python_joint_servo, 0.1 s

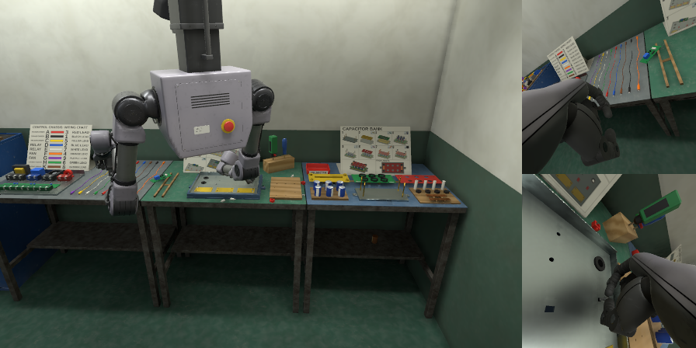R joints 12 -1 64 -49 -78 66, 453 -392 812, -30 -26 -92, 49 -87 9, 0, tips 16 37 108, 22 55 109, 5 43 68, -12 41 60, -27 38 55. L joints 2 12 125 10 -89 7, 460 310 1007, 0 0 -100, -100 0 0, 8, tips 15 -30 108, 22 -63 110, 5 -43 74, -11 -40 66, -27 -37 59. Torso joints 552. Base. Camera -1066 326 1599, 82 -41 -40, -46 -89 -1
right.servo_j([0.217, -0.016, 1.112, -0.859, -1.358, 1.150])
right.gripper.move(0.000)
right.move_thumb(0.016, 0.037, 0.108)
right.move_index(0.022, 0.055, 0.109)
right.move_middle(0.005, 0.043, 0.068)
right.move_ring(-0.012, 0.041, 0.060)
right.move_little(-0.027, 0.038, 0.055)
left.servo_j([0.040, 0.211, 2.174, 0.175, -1.557, 0.118])
left.gripper.move(0.008)
left.move_thumb(0.015, -0.030, 0.108)
left.move_index(0.022, -0.063, 0.110)
left.move_middle(0.005, -0.043, 0.074)
left.move_ring(-0.011, -0.040, 0.066)
left.move_little(-0.027, -0.037, 0.059)
torso.move(0.552)
base.move(0.000, 0.000, 0.000)

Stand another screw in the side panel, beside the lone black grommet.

right.servo_j([0.242, -0.025, 1.057, -0.900, -1.372, 1.156])
right.move_thumb(0.016, 0.039, 0.107)
right.move_index(0.022, 0.053, 0.108)
right.move_ring(-0.011, 0.041, 0.060)
left.gripper.move(0.009)
